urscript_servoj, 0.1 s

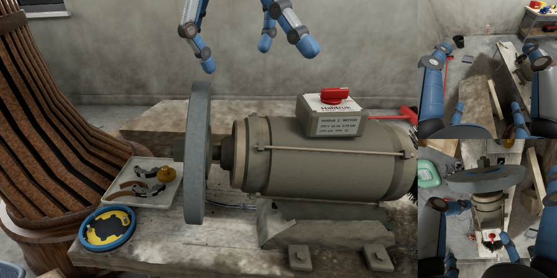R joints -67 -39 75 119 35 -97 -12, 447 -512 403, 12 -5 -99, 95 30 10, 100, tips 0 -61 179, 146 0 157, 0 59 179, -144 0 160. L joints 81 31 -75 134 57 -75 128, 642 194 726, 66 -56 -50, -13 -74 66, 195, tips 0 110 179, 110 0 179, 0 -110 179, -110 0 179. Torso joints 418. Base. Camera 268 -933 511, 23 82 -52, 95 -30 -5
servoj([-1.1646, -0.6867, 1.3042, 2.0718, 0.6066, -1.6898, -0.2071]) # right
rq_move(124) # right
set_thumb([0.000, -0.061, 0.179]) # right
set_index([0.146, 0.000, 0.157]) # right
set_middle([0.000, 0.059, 0.179]) # right
set_ring([-0.144, 0.000, 0.160]) # right
servoj([1.4053, 0.5350, -1.3004, 2.3343, 1.0019, -1.3088, 2.2373]) # left
rq_move(0) # left
set_thumb([0.000, 0.110, 0.179]) # left
set_index([0.110, 0.000, 0.179]) # left
set_middle([0.000, -0.110, 0.179]) # left
set_ring([-0.110, 0.000, 0.179]) # left
set_torso([0.418])
set_base([0.000, 0.000, 0.0000])

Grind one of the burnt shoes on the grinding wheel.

servoj([-0.9916, -0.7209, 1.1507, 2.2027, 0.5965, -1.6842, -0.1762]) # right
rq_move(120) # right
set_thumb([0.000, -0.062, 0.179]) # right
set_index([0.146, 0.000, 0.158]) # right
set_middle([0.000, 0.062, 0.179]) # right
set_ring([-0.147, 0.000, 0.157]) # right
servoj([1.4042, 0.5359, -1.2997, 2.3351, 1.0005, -1.3095, 2.2396]) # left
